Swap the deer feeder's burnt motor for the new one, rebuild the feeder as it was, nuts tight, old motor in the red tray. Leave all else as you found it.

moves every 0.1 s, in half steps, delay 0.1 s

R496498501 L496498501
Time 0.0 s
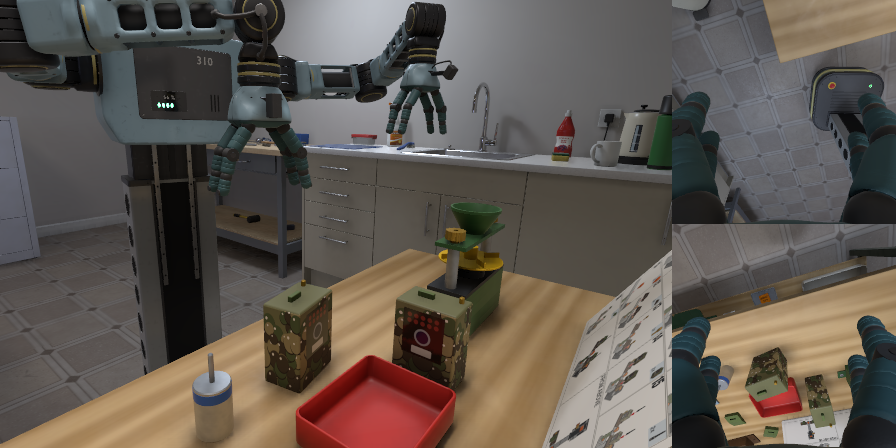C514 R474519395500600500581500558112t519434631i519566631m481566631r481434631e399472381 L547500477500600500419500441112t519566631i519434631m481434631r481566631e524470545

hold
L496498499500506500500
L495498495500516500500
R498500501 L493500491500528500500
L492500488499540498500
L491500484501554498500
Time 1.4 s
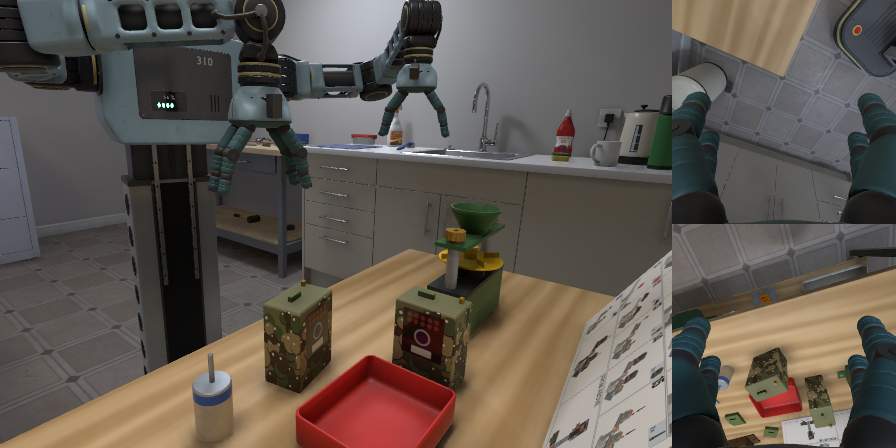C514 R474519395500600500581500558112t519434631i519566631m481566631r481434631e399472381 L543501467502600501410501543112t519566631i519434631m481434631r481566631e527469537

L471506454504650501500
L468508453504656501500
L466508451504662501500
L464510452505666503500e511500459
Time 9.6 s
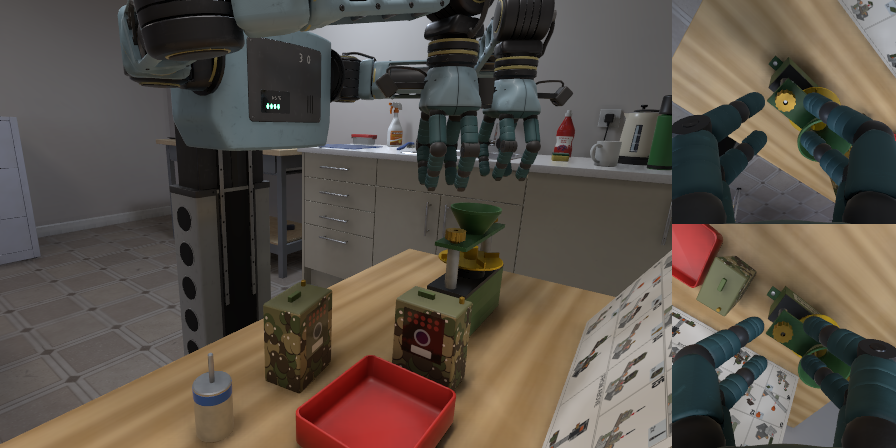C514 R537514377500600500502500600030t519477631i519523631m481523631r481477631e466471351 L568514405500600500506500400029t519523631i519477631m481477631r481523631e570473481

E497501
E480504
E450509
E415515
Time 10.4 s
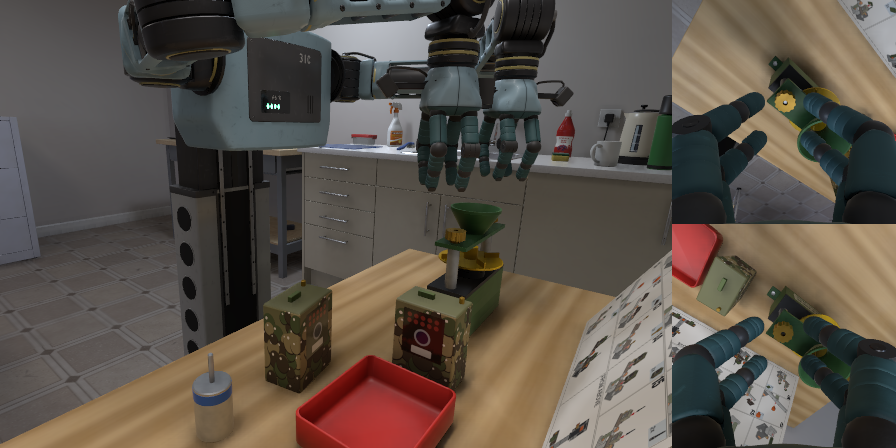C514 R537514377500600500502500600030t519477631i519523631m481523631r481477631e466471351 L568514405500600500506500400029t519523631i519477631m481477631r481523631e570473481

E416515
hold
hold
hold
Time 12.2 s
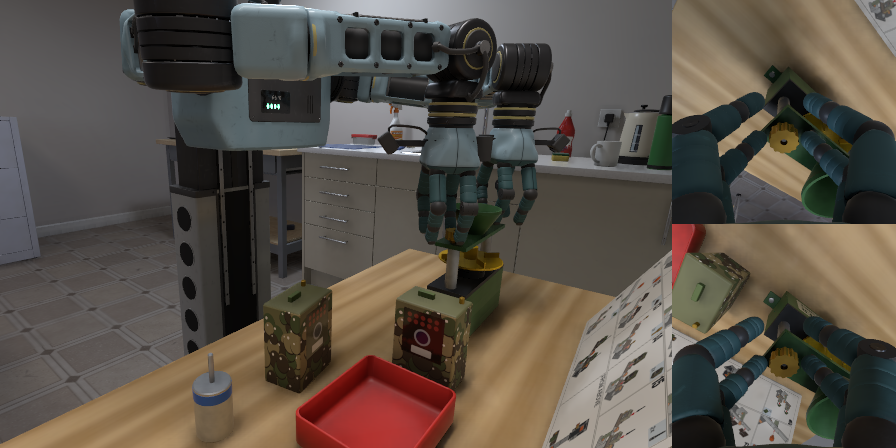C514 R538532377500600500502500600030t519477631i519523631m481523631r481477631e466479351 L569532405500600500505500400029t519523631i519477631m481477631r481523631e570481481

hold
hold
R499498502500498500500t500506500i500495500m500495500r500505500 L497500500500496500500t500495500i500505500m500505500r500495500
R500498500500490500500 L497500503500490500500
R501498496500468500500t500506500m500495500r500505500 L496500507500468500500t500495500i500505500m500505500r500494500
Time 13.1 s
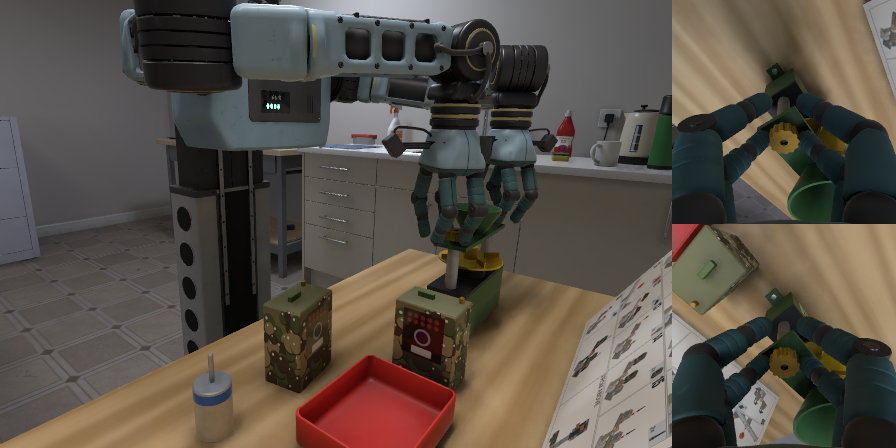C514 R539532375500600501463499593013t519486630i519515630m481519631r481482631e466478351 L569532406500600500542500409011t519515629i519487629m481482631r481519631e570481483

R510498485498372499500 L488498516500380500500t500492497e502506510
R512498486498370499500t500505498i500491496 L484498515500378500500t500496498i500506497e502504507
R515498489498376499500t500500501i500501500m500486495r500513495 L484498512500382500500t500501500i500499500m500513495r500486494e500508506
R511498494498408499500t500493503i500510504m500496499r500503499 L486498509502412501500t500508503i500489504m500503499r500496499
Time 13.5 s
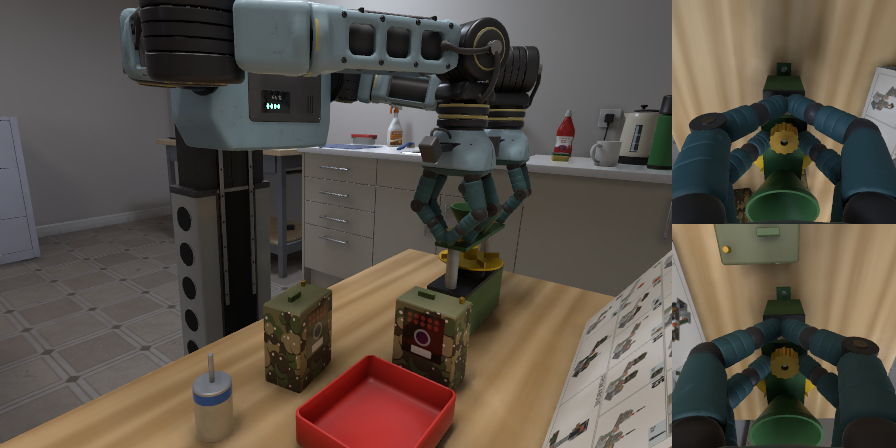C514 R541532373500600501413500550000t519492627i519505626m481519631r481483630e467477352 L567532408501600500588499452000t519509627i519496626m481482630r481518631e571482485

R505498497498444499500i500510504m500497499r500502499
Rt500496501i500506502m500494498r500505498 Lt500502501i500496502m500509497r500490497
Rt500503498i500496498m500487495r500512496 Lt500494498i500508497m500516494r500483494
R499498502500498500500t500508497i500488495m500481493r500518494 Lt500491496i500512495m500518493r500481492
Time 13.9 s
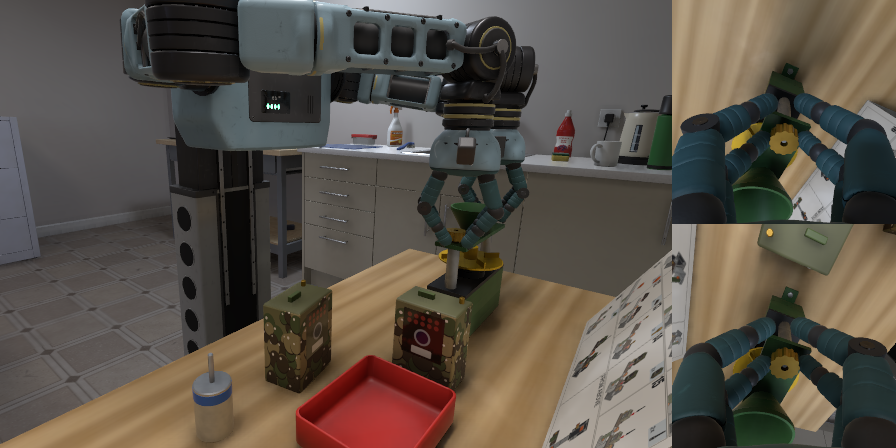C514 R542532372500600500404500527009t519487629i519512629m481519631r481482630e467477352 L566532409500600500596500473007t519513629i519489628m481482631r481518631e571483485

Rt500508497m500481493r500518493 Lt500494497
Rt500505498 Lt500498499i500504498
Rt500502499i500496498m500482493 Li500502499m500516493r500483493
R497498500500498500500t500498500i500501500m500487495r500512495 L497498503498498499500t500503501i500497501m500512495r500488495
R496498502500502500500t500491503i500511504m500497499r500502499 L499498502498502499500t500509503i500488504m500502499r500498499
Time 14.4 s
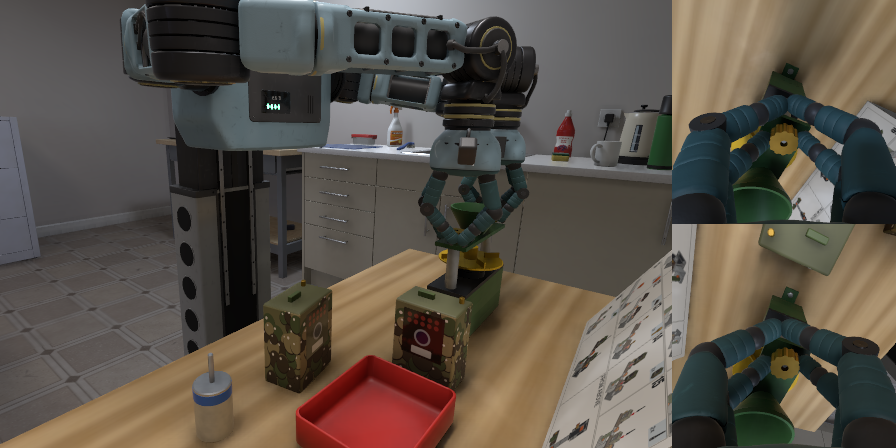C514 R542532372500600500404500527000t519492627i519505626m481518630r481483630e468477352 L566532409500600500596500473000t519509627i519495626m481482630r481518631e571483485

R490498505500542500500t500486504i500517505m500504501r500495501 L506498500500542500500t500513503i500483505m500496500r500504500
R484498510500582500500t500487503i500516504m500505500r500495500 L511498494500582500500t500511503i500484504m500495501r500505500
R482498521500582500500m500505500r500495500 L516498482500582500500m500495500
R481498534500556500500t500497500i500505501m500503500r500497500 L516500469500556500500m500497501
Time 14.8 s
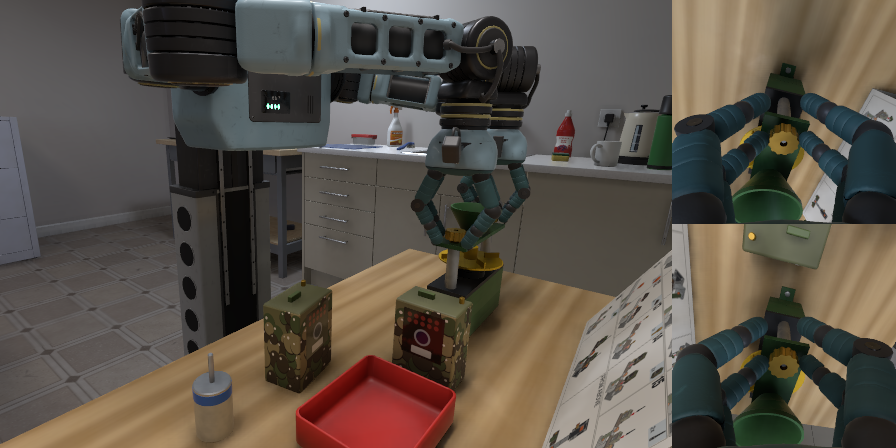C514 R540532374500600500416500554027t519477631i519521631m481523631r481477631e466478352 L567532408500600500585500447027t519522631i519479631m481478631r481523631e571482484

R482498545m500501500r500499500 L516500458m500499500r500501500
R487498545 L508498457
R518500513r500505500 L478498489m500505499
R547500477r500509499 L449498528m500509499
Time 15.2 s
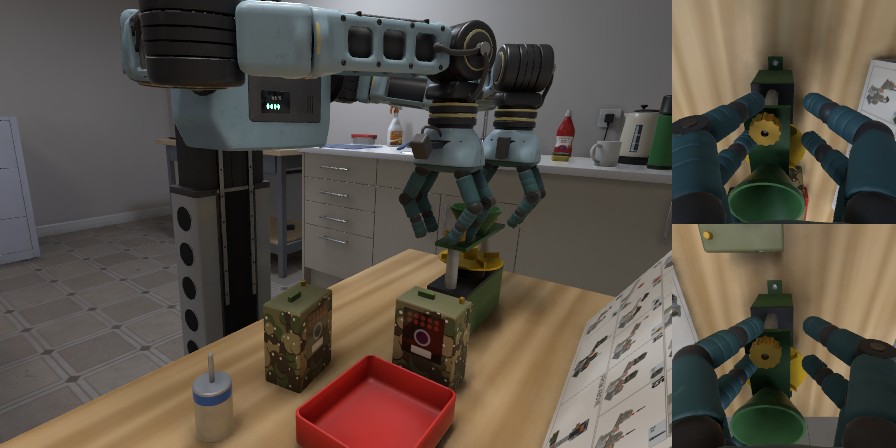C514 R539532379500600500422500563030t519477631i519523631m481524631r481470632e467478352 L569532402499600501578501437029t519523631i519477631m481471632r481523631e569482478

R540500460r500510499 L456498544m500509498
R516498463r500504499 L483498544m500503499
R489498467r500501500e485492490 L508498539e511496536
R479498460r500499500 L515500540m500499500
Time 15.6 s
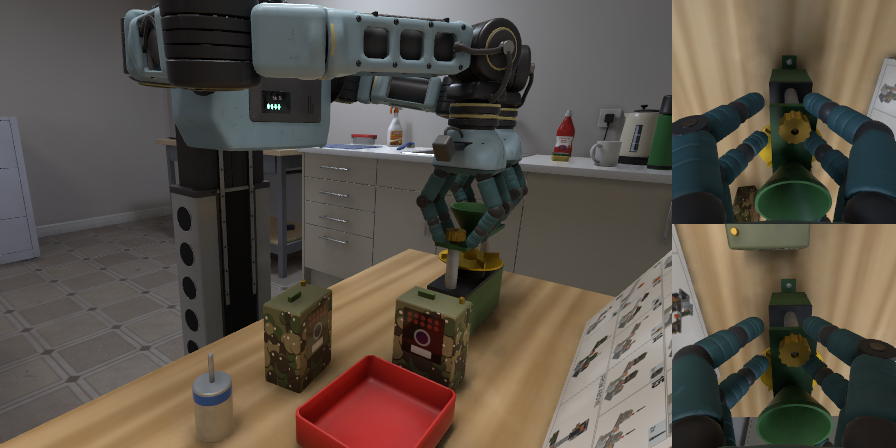C514 R543532374500600501422499563030t519477631i519523631m481525631r481478631e469478353 L564532408500600500578500437029t519523631i519477631m481478630r481526631e571483484

R487498451m500497500 L509500548r500496500
R493498454 L503500548r500493500
R471498488m500490499 L527500515r500489499
R448498526m500488498 L549500477r500487498
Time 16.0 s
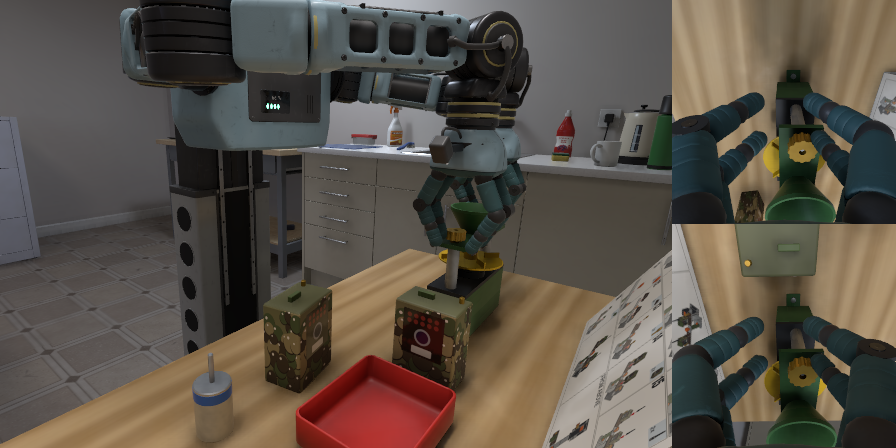C514 R541532368500600501422500562030t519477631i519523631m481530632r481477631e466477351 L567532414500600500578500438029t519523631i519477631m481477630r481529632e572482490

R455498543m500488498 L541500459r500488498
R480500538m500496499 L513500461r500497499
R505500536m500501500 L488498465r500502500
R517498541m500503500 L479498463
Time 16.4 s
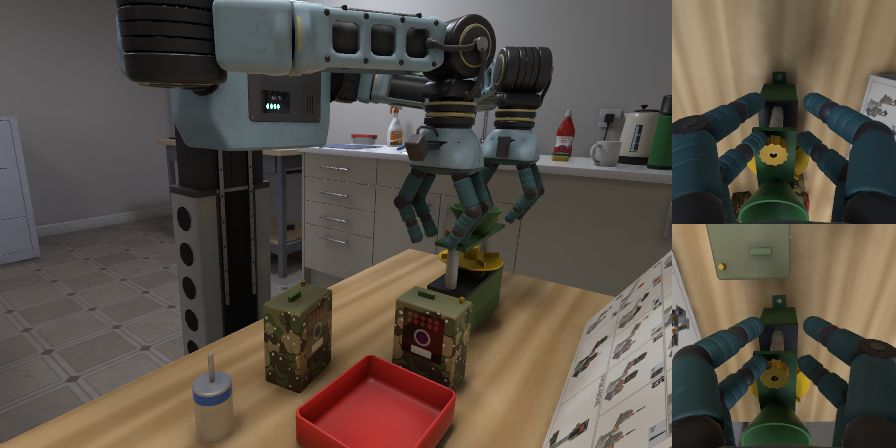C514 R536531373500600500422500563030t519477631i519523631m481520631r481476631e463478350 L571532408500600501578501437029t519523631i519477631m481475631r481520631e571482484

R511498552 L487498454m500502500
R505500549r500506499 L491500455m500506500
R525500514r500510498 L471498488m500510499r500501500
R549500477r500513498 L447498528m500513498
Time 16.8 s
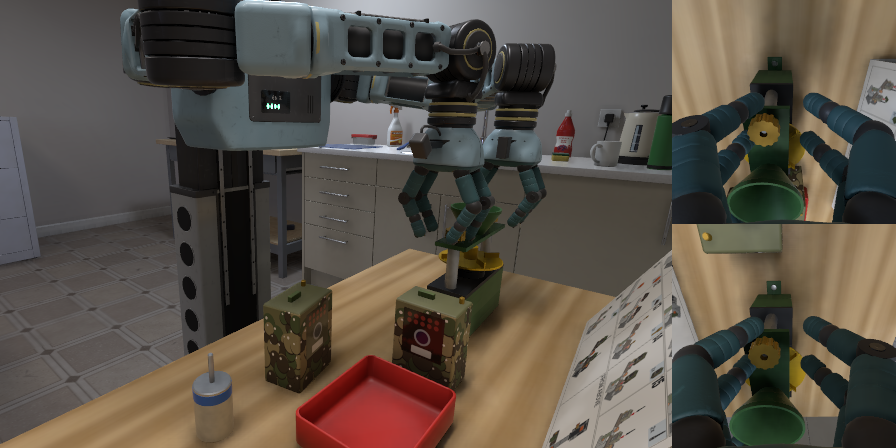C514 R539531379500600500422500563030t519477631i519523631m481523631r481470632e467478352 L569532402499600501578501437029t519523631i519477631m481470632r481522631e569482478

R543498460r500512498 L455498546m500512498
R516498463r500504499 L483500544m500503499e512500537
R489498467r500499500e485492490 L508500539m500499500
R479498460r500497501 L517500541m500497501
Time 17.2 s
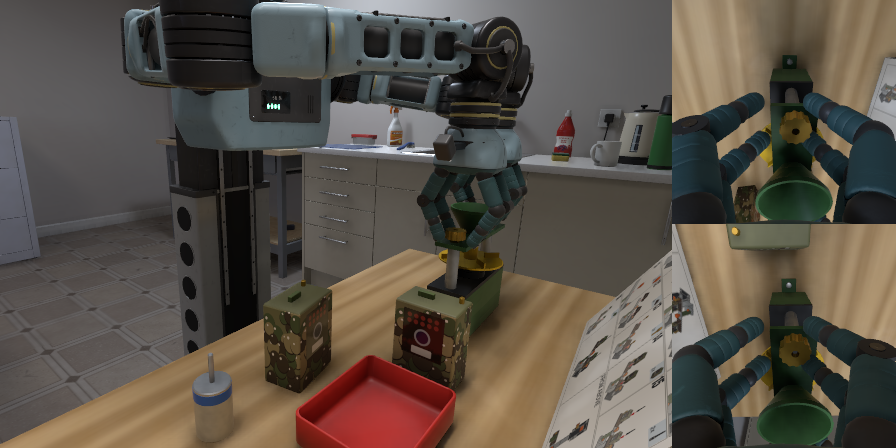C514 R543531374500600501422499562030t519477631i519523631m481525631r481480630e469478353 L564532408500600500578500437029t519523631i519477631m481480630r481527631e571482484

R484498451m500498500 L509500548
R491500452m500494500 L505500546r500492499
R471498488m500490499 L525500514m500499500r500489499
R448498526m500488498 L549500477r500487498
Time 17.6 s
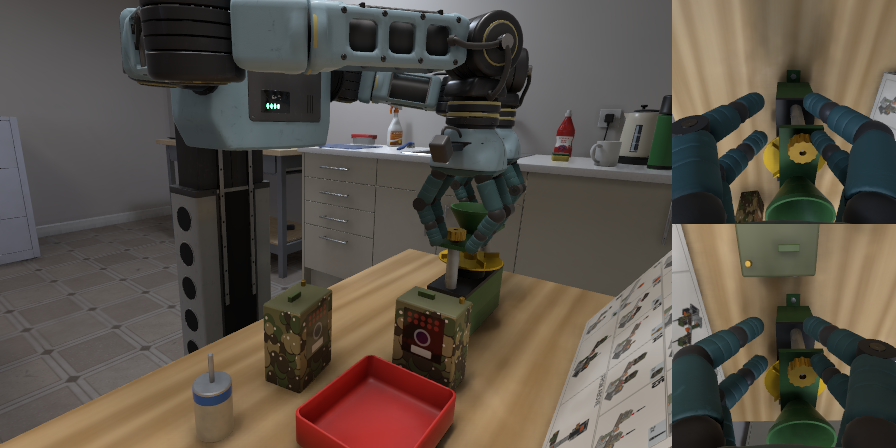C514 R541531368500600501422500562030t519477631i519523631m481530632r481477631e466477351 L567532414500600500578500438029t519523631i519477631m481478631r481529632e572482490

R455498543m500488498 L541500459r500488498
R481500540m500497499 L513498461r500497499
R507500538m500501500 L488498465r500502500
R517498541m500503501 L481498464
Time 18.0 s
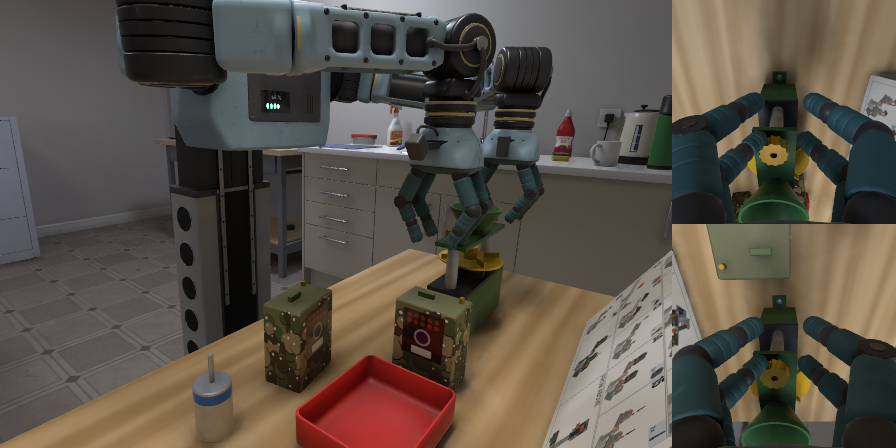C514 R536531373500600500422500563030t519477631i519523631m481520630r481476632e463478350 L571532408500600501578501438029t519523631i519477631m481475632r481520631e571482484

R511498552 L488498455
R505500549r500506499 L493500457m500506499
R525500514m500501500r500509498 L471498488m500510499
R548500475r500512498 L448498526m500513498
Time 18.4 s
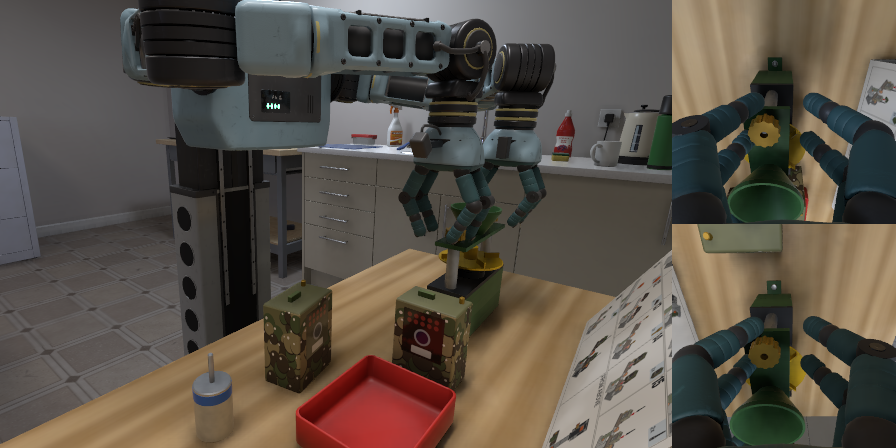C514 R539531379500600500422500563030t519477631i519523631m481523631r481470632e467478352 L569532402499600501578501437029t519523631i519477631m481470632r481522631e569482478

R540498460r500512497 L456498544m500512498
R515498465r500504499 L483500544m500503499
R489498467r500499500e485492490 L508500539m500498500
R480498462r500497501 L516500540
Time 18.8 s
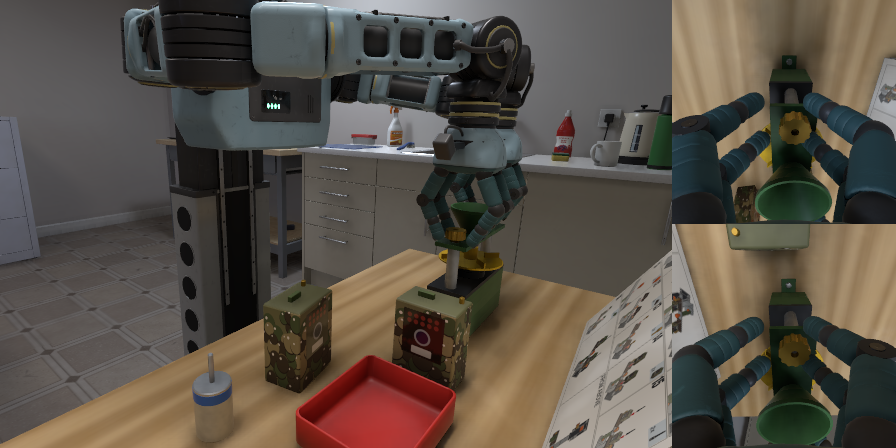C514 R543531374500600501422499562030t519477631i519523631m481525631r481480630e469478353 L564532408500600500578500438029t519523631i519477631m481479631r481526631e571483484

R487498451 L509500548
R493498454m500494499 L503500548r500493499e510498540
R471498488m500490498 L527500515r500489499e504492511
R448498526m500488498 L549500477r500487498
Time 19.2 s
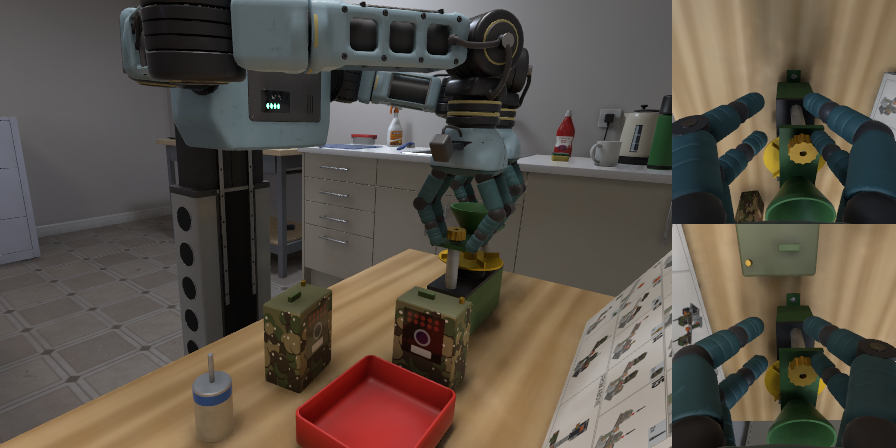C514 R541531368500600501422500562030t519477631i519523631m481530632r481477631e466477351 L567532414500600500578500438029t519523631i519477631m481477631r481529632e572483490

R455498543m500488498 L541500459r500488498
R480500538m500496499 L513500461r500497499
R505500536m500501500 L488498465r500502500
R517498541m500503501 L482498463
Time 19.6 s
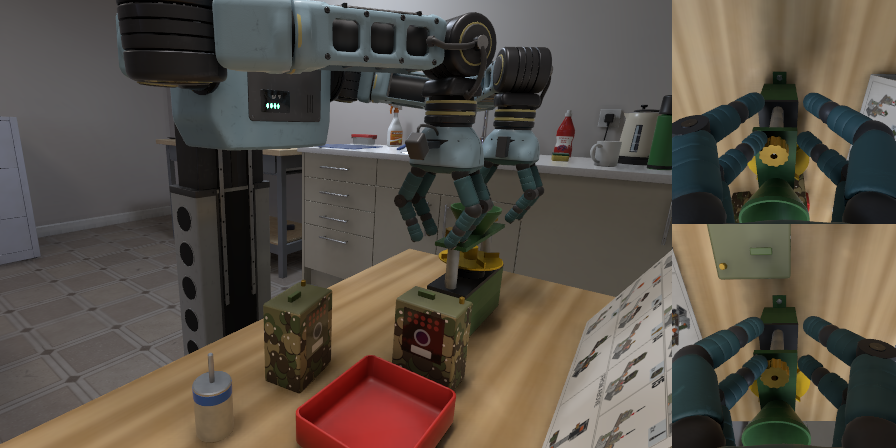C514 R536531373500600500422500563030t519477631i519523631m481520630r481476631e463477350 L571532408500600501578501438029t519523631i519477631m481475631r481520630e571482485

R511498552 L488498455
R503500551r500506499 L495498454
R513500525r500509498 L482498479m500510499
R528500492r500512498 L468498509m500513498
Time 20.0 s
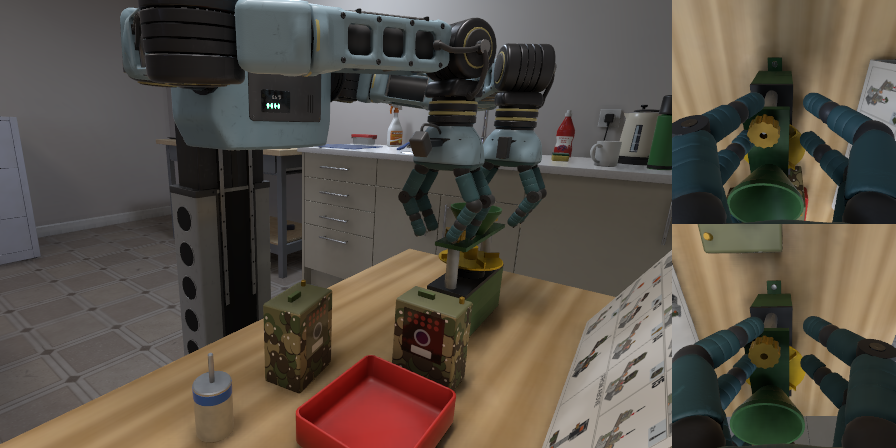C514 R539531379500600500422500563030t519477631i519523631m481523631r481469632e467478352 L569532402499600501578501437029t519523631i519477631m481469632r481522631e569482478

R519498469r500513498 L475498534m500514498
R502498462 L496498544m500508499
R489498470r500501500 L507500535m500500499
Rr500497500 L507500522m500497501
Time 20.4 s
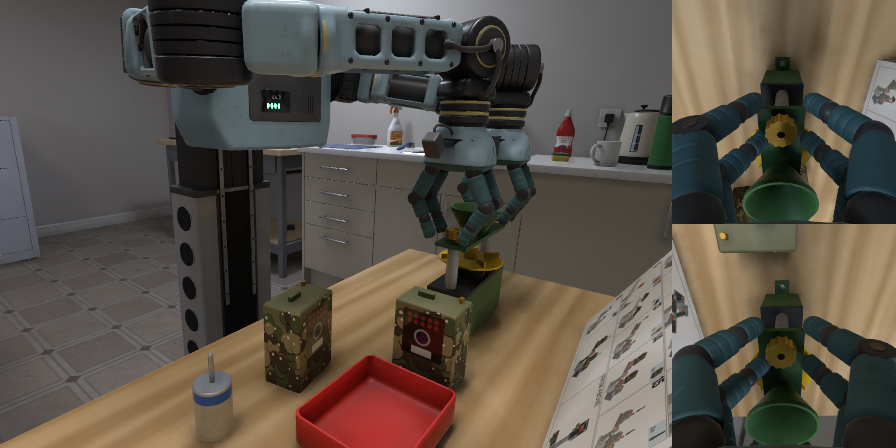C514 R541531374500600500422500563030t519477631i519523631m481523631r481480631e467478352 L567532407500600500578500438029t519523631i519477631m481480631r481522631e570482483

Rr500497500 Lm500497500
hold
hold
hold
R508498515 L488498487
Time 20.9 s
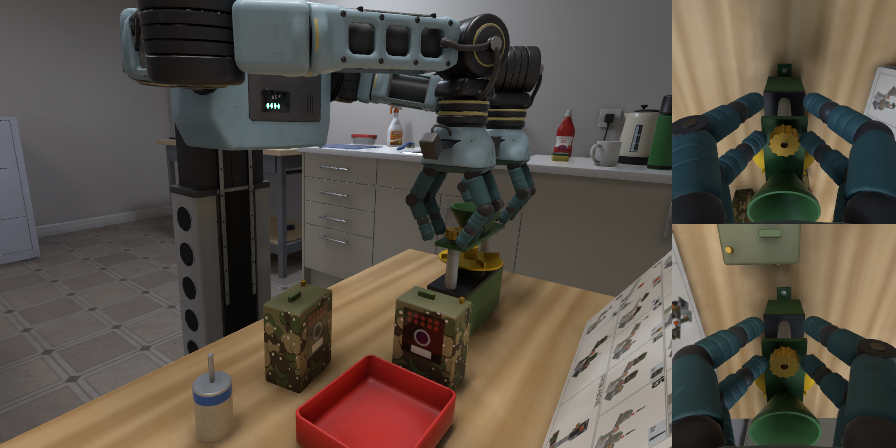C514 R540531373500600500422500562030t519477631i519523631m481523631r481477631e466478352 L568532408500600500578500438029t519523631i519477631m481477631r481522631e571482485

R519498524 L477498477
R530498518 L466498484
R533500499 L466498502
R513500488 L483498517
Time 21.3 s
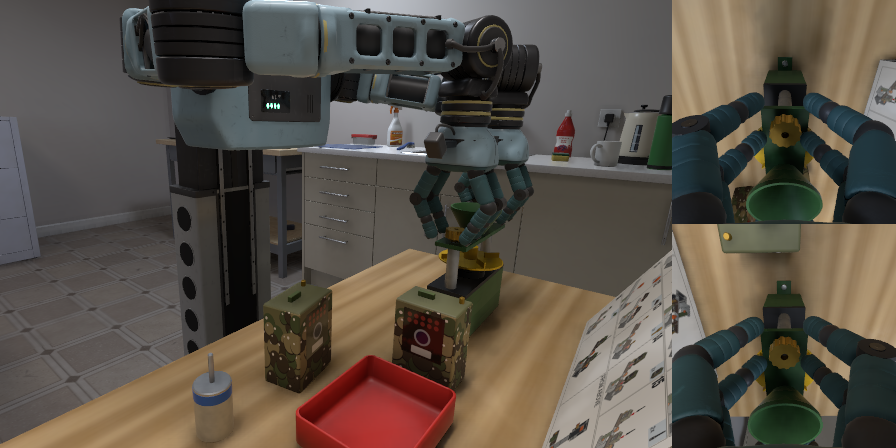C514 R543531376500600500422500562030t519477631i519523631m481523631r481477631e470478354 L565532406500600500578500438029t519523631i519477631m481477631r481522631e570483482

R492500482 L504498522
R477498475e481494486 L518498529
R475498465 L522500538r500499500e511494536
R485498453m500497499 L510500549r500496500
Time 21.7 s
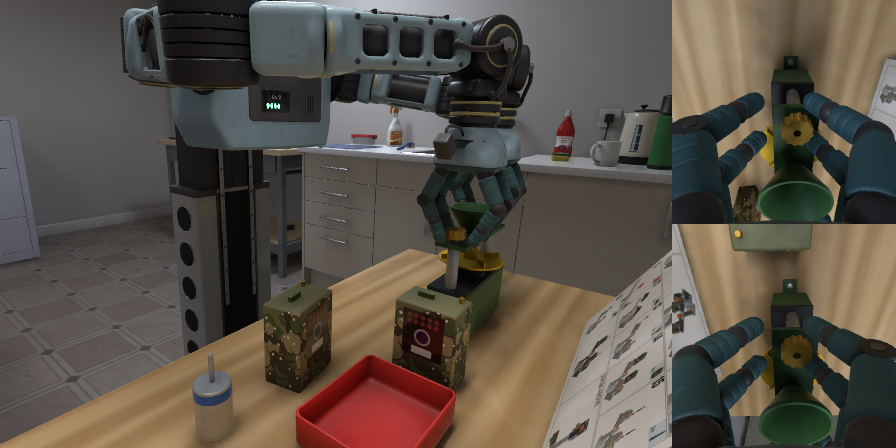C514 R543531373500600500422500562030t519477631i519523631m481528632r481477631e468477353 L565531409500600500578500438029t519523631i519477631m481477631r481528632e571483486

R491500455m500493498 L506500548r500492499
R471498488m500490498 L527500515r500489499
R448498526m500487497 L549500477r500487498
R455498543m500488497 L541498459r500488498
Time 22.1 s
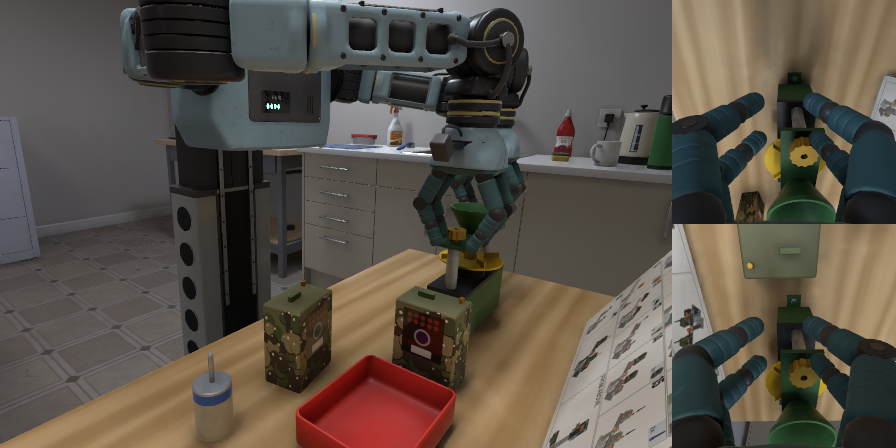C514 R540531368500600500422500562030t519477631i519523631m481526631r481477631e464477350 L568532414500600500578500438029t519523631i519477631m481477631r481526632e572482489

R480500538m500497499 L513498461r500498499
R505500536m500502501 L488498465r500502500
R515500540 L479498463
R511500552m500503501r500502500 L488498455r500503501
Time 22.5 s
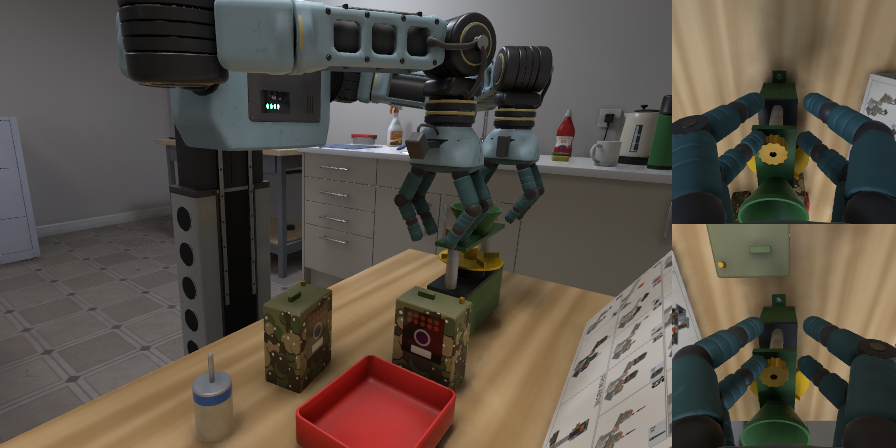C514 R537531374500600500422500563030t519477631i519523631m481521630r481473631e464478351 L571532408500600501578501437029t519523631i519477631m481473631r481521631e570482483

R505500549r500506500 L493498454m500506500
R525500514r500510499 L471498488m500509499r500501500
R548500475r500513498 L448498526m500513498
R541498459r500513498 L456498544m500512498
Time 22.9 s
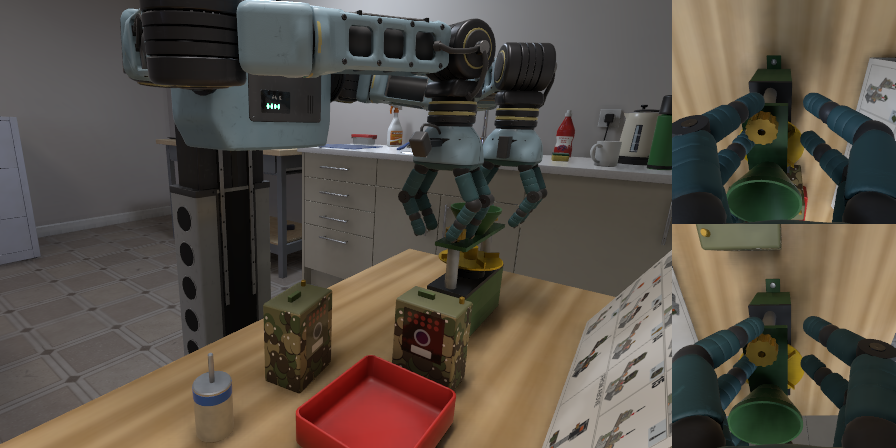C514 R540531379500600500422500563030t519477631i519523631m481523631r481473632e469478353 L568532403500600501578501437029t519523631i519477631m481473632r481523631e569482480

R516498463r500504499e507494504 L483498544m500503499
R489498467r500499500e485492490 L508498539m500499500
R479500460r500497500 L516500540m500497500
R484500451 L509500548
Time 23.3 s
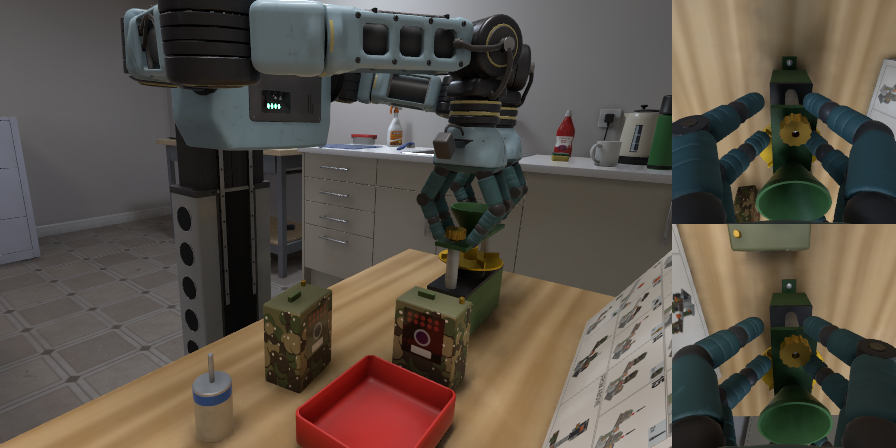C514 R543531373500600501422499562030t519477631i519523631m481527631r481479631e468477353 L565531409500600500578500438029t519523631i519477631m481479631r481528632e571483486

R491500455m500493499r500498500 L505500546r500493499
R471498488m500490499 L527500515r500489499e504492511
R448498526m500488498 L549500477r500487498
R455498543m500488498 L541498459r500488498
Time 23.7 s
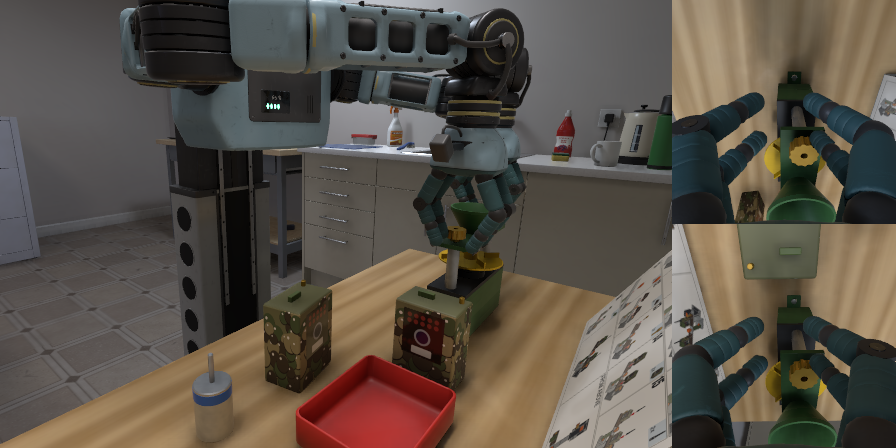C514 R540531368500600500422500562030t519477631i519523631m481527632r481477631e464477350 L568531414500600500578500438029t519523631i519477631m481477631r481526632e572482489

R481498540m500497499 L513498461r500497499
R505500536m500502500 L488498465r500502500
R517498541 L481498464
R511500552r500502500 L488498455
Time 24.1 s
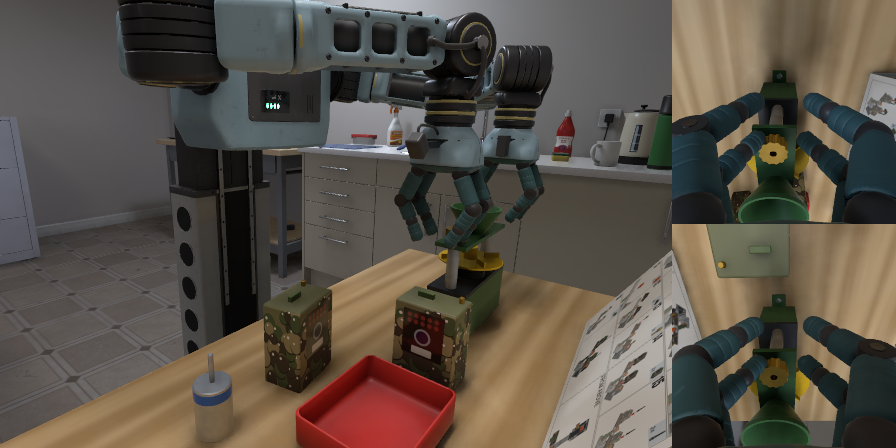C514 R537531373500600500422500563030t519477631i519523631m481521630r481474631e464477351 L571531408500600501578501437029t519523631i519477631m481473631r481521631e570482483

R505500549 L494498455m500506500
R525500514r500510499 L471498488m500509499
R548500475r500513498 L448498526m500513499
R541500459r500512498 L456498544m500513498
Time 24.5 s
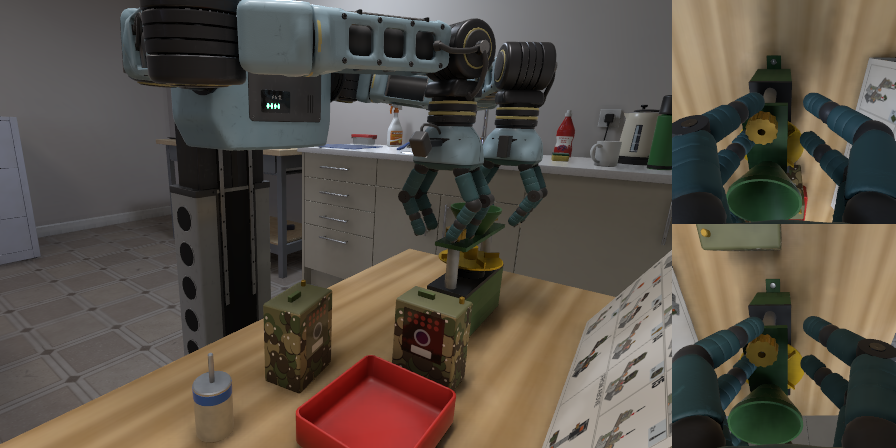C514 R540531379500600500422500563030t519477631i519523631m481522631r481473632e469478353 L568531403500600501578501437029t519523631i519477631m481473632r481522631e569482480

R515498465r500504499 L483498544m500504499
R489498467r500499500 L508498539m500499500
R479498460r500497501 L516500540m500497500
R487500451m500498500 L509500548
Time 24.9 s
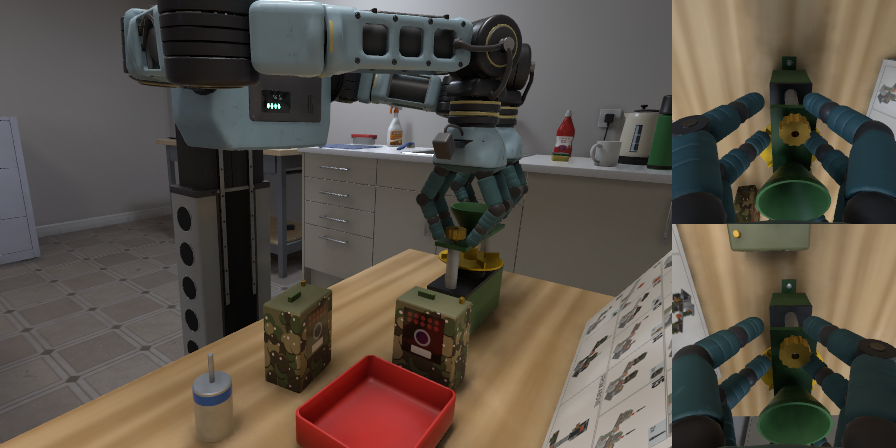C514 R543531373500600501422499562030t519477631i519523631m481527631r481479631e468478353 L565531409500600500578500438029t519523631i519477631m481479631r481528632e571482486

R494500452m500494500 L502500549m500498500r500493499
R482500479m500490499r500499500e481492489 L516500524r500490499
R467498511498508499500m500488498e476494487 L531500492502508501500r500487498e499492489
R470498540498548499500m500487498e485498492 L526500461500548500500r500487498e493488459
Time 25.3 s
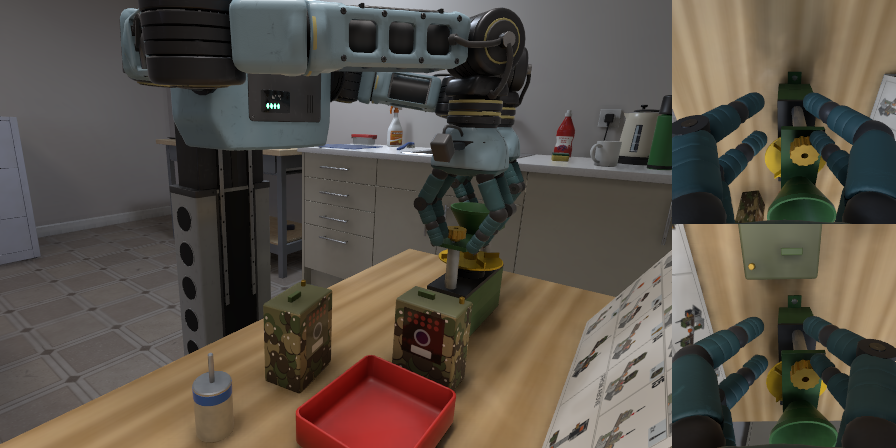C514 R541531367500600500422500562030t519477631i519523631m481528632r481477631e465477351 L567531414500600500578500438029t519523631i519477631m481477631r481527632e572483490

R485498553500592500500e507502504 L510498445500592500500r500495499
R495500551500630500500m500499500 L498498451498630499500r500501500
R500500543500640500500m500502500 L497498460498642499500r500503501
R499498528500610500500m500502500 L498498477498610499500r500502500
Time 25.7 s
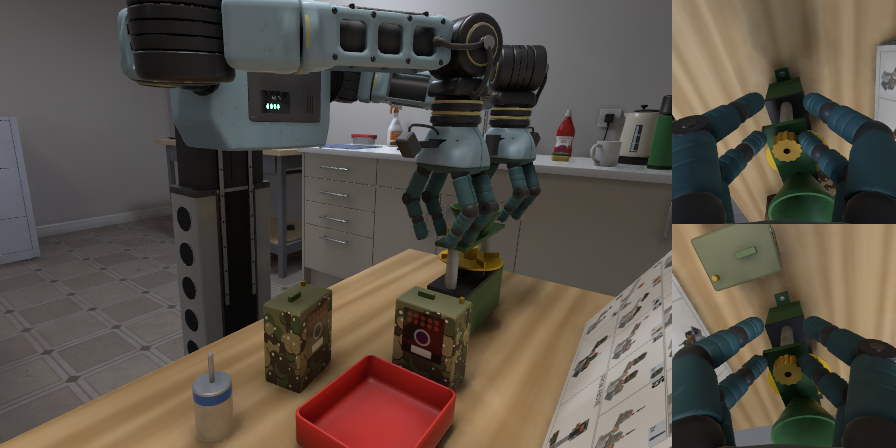C514 R538531374500600500457500590030t519477631i519523631m481521631r481477631e465478351 L569531407499600500543501410029t519523631i519477631m481477631r481522631e570481483

Rm500501500 L499500489498566499500
hold
hold
L499498502
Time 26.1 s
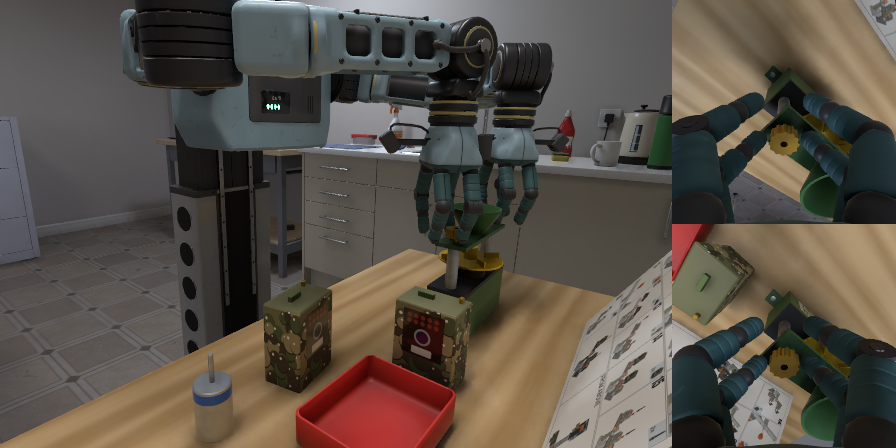C514 R538531377500600500494500600030t519477631i519523631m481522631r481477631e466478351 L570531405500600500506500400029t519523631i519477631m481477631r481523631e570481481

hold
Lm500505501r500495501
Lm500508498r500492498
Lm500509498r500491498
